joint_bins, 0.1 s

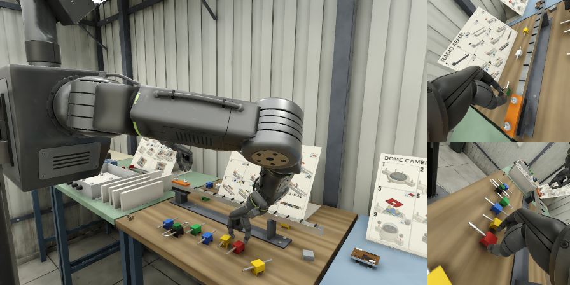R joints 80 62 -118 92 -49 42 90, 433 -267 46, 0 0 -100, 0 100 0, 20, tips 13 17 105, 13 62 105, 6 36 62, -8 34 55, -18 33 50. L joints 99 39 -121 99 73 -30 33, 559 105 166, -1 0 -100, -77 64 0, 2, tips 13 -29 104, 13 -52 105, 6 -37 58, -8 -35 51, -18 -34 46. Torso joints 832. Base. Camera -132 -663 454, 74 65 -17, 66 -75 -1

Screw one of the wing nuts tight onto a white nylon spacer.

128 128 128 128 128 128 128 63 128 128 128 128 128 128 128 128 128 128 128 128 128 128 128 126 128 128 128 123 129 131 0 128 128 128 128 128 128 128 128 128 128 128 128 128 128 128 128 128 128 128
